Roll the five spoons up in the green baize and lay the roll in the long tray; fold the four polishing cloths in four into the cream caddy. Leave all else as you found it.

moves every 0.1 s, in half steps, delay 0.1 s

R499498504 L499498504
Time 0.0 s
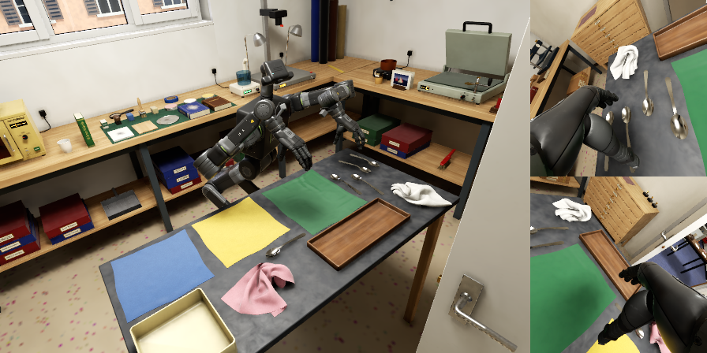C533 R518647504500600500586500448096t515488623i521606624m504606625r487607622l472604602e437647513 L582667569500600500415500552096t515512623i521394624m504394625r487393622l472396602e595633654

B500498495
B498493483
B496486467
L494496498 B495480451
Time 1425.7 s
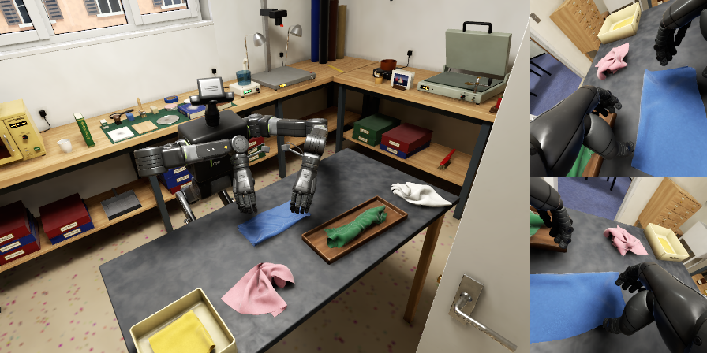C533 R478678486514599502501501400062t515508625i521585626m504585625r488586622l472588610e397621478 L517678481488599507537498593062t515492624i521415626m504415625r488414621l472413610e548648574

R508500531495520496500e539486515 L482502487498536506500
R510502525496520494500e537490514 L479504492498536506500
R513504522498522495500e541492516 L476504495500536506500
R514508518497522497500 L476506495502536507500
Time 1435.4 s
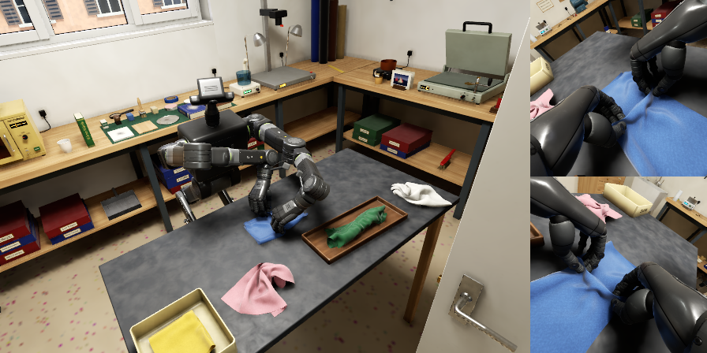C533 R488700497517597483443495418001t516541622i520556624m504557624r487558620l473556609e433626490 L502699478489597523596505527000t516458622i520443624m504443624r488437621l472444609e520657546

R499498502m500492497l500498500 L499498502i500517493r500503499l501502500
Ri499482493r500498500 Lm500508497
Lt503475487m500509497
Rt503527486m501493497l500499500 L497498503i498518493r500501500l500501500
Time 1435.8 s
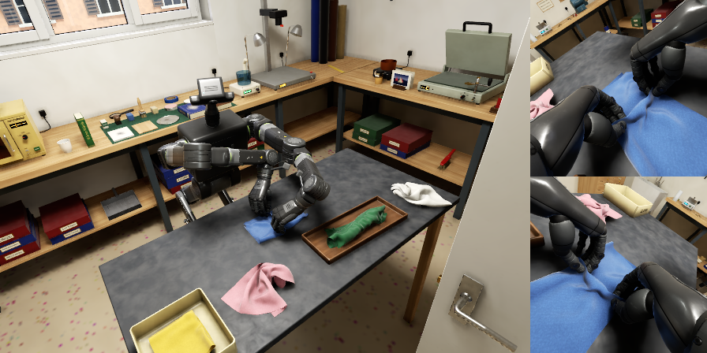C533 R488700497517597483443495418000t516542622i518557625m504555623r487556620l473555609e433626490 L502699478489597523596505527000t517457621i522443625m504444624r488440620l473446609e519657546

Rt504527486i502481492r500498500l500499500 Lt502475487m501509496
Rm501493498 Lm501509496l500501500
Rl500499500 Lt503474487i498519492m501509496r500501500l500501500
Rt502527486m500491497r501498499l500499500 Ll500501500
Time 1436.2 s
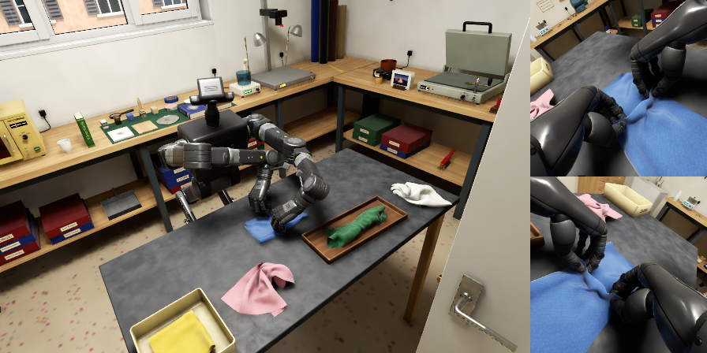C533 R488700497517597483443495418000t518543622i526555625m504556624r487554620l473554609e433626490 L502699478489597523596505527000t517457622i522443625m504445625r488441620l473446609e520657546

Ri493483493 Lt502473486i496519492l500501500
R497494501l500499500 L499496502i492516493m500510496r500501500l500502500
R497490501i493482492 L499490502i492517493
R497484501t503527486i495479491m501492496l500499500 L499486502i497521491
